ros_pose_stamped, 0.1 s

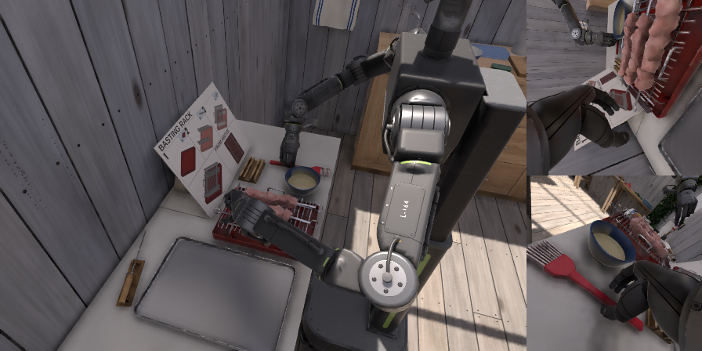R 384 -129 28, -6 0 -100, -3 100 0, 30, tips 13 18 104, 18 61 105, 4 61 105, -11 61 102, -23 63 92. L 474 296 163, 70 0 -71, 0 100 0, 38, tips 13 -14 105, 20 -65 105, 6 -65 105, -8 -34 55, -18 -33 50. Base. Camera 207 840 858, 21 -70 -68, -95 -30 1
right_pose: {position: {x: 0.3841, y: -0.1294, z: 0.0275}, orientation: {x: 0.016, y: -0.999, z: -0.001, w: 0.028}}
right_gripper: {position: 0.0303}
right_thumb: {thumb_x: 0.0127, thumb_y: 0.0180, thumb_z: 0.1043}
right_index: {index_x: 0.0177, index_y: 0.0607, index_z: 0.1052}
right_middle: {middle_x: 0.0037, middle_y: 0.0612, middle_z: 0.1049}
right_ring: {ring_x: -0.0105, ring_y: 0.0608, ring_z: 0.1019}
right_little: {little_x: -0.0230, little_y: 0.0626, little_z: 0.0918}
left_pose: {position: {x: 0.4739, y: 0.2958, z: 0.1629}, orientation: {x: -0.001, y: 0.926, z: 0.001, w: 0.378}}
left_gripper: {position: 0.0381}
left_thumb: {thumb_x: 0.0130, thumb_y: -0.0140, thumb_z: 0.1046}
left_index: {index_x: 0.0200, index_y: -0.0646, index_z: 0.1051}
left_middle: {middle_x: 0.0056, middle_y: -0.0648, middle_z: 0.1051}
left_ring: {ring_x: -0.0082, ring_y: -0.0342, ring_z: 0.0552}
left_little: {little_x: -0.0183, little_y: -0.0328, little_z: 0.0500}
base: {forward: 0.0000, left: 0.0000, turn_left: 0.000}

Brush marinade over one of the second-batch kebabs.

right_pose: {position: {x: 0.3842, y: -0.1294, z: 0.0151}, orientation: {x: 0.016, y: -1.000, z: 0.000, w: 0.027}}
right_gripper: {position: 0.0305}
right_thumb: {thumb_x: 0.0129, thumb_y: 0.0179, thumb_z: 0.1042}
right_index: {index_x: 0.0177, index_y: 0.0608, index_z: 0.1052}
right_middle: {middle_x: 0.0036, middle_y: 0.0614, middle_z: 0.1052}
right_ring: {ring_x: -0.0106, ring_y: 0.0612, ring_z: 0.1019}
right_little: {little_x: -0.0226, little_y: 0.0627, little_z: 0.0919}
left_gripper: {position: 0.0380}
left_thumb: {thumb_x: 0.0131, thumb_y: -0.0145, thumb_z: 0.1046}
left_middle: {middle_x: 0.0056, middle_y: -0.0653, middle_z: 0.1051}
left_ring: {ring_x: -0.0083, ring_y: -0.0342, ring_z: 0.0553}
left_little: {little_x: -0.0179, little_y: -0.0328, little_z: 0.0493}
base: {forward: 0.0001, left: 0.0000, turn_left: 0.000}
